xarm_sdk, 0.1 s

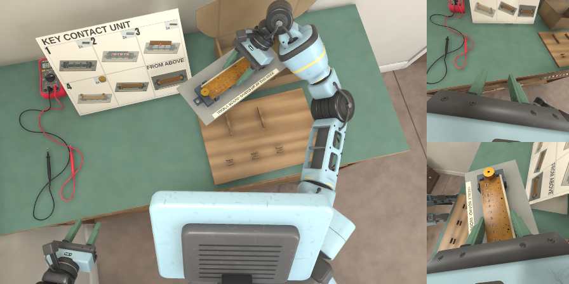R 509 -447 209, 14 64 -76, 98 -20 1, 53. L 535 157 155, 41 -64 -64, -84 -54 -1, 45. Base. Camera 286 -81 1049, 15 -19 -97, -76 -65 1
right.set_servo_cartesian([508.8, -447.2, 208.5, 179.1, -40.8, 78.8])
right.set_gripper_position(408)
left.set_servo_cartesian([535.0, 157.5, 155.1, -179.4, -50.0, -58.1])
left.set_gripper_position(345)
base.move(0.0, 0.0, 0.0)

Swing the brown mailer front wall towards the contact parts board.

right.set_servo_cartesian([507.4, -447.4, 215.7, 178.9, -41.3, 78.9])
right.set_gripper_position(332)
left.set_servo_cartesian([534.2, 158.7, 155.4, -179.4, -50.1, -58.1])
base.move(1.9, 4.5, 0.2)
